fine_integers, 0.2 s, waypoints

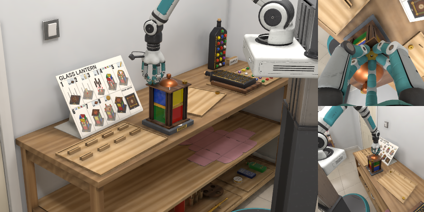R 547 -216 225, 0 0 -100, -66 -75 0, 18, tips 0 -17 146, 18 -5 146, 11 14 146, -7 14 146, -15 -4 146. Base. Camera 449 1872 988, 3 -92 -39, -100 -4 1
54744,-21618,22458,29404,-11010,39,1795,0,-1708,14598,1760,-527,14642,1094,1413,14561,-713,1428,14595,-1459,-372,14568,0,0,0

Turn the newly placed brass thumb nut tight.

54766,-21660,22658,29356,-11149,14,295,150,-660,13998,610,276,13891,392,362,13860,-366,27,13795,-360,-275,13969,0,-14,1
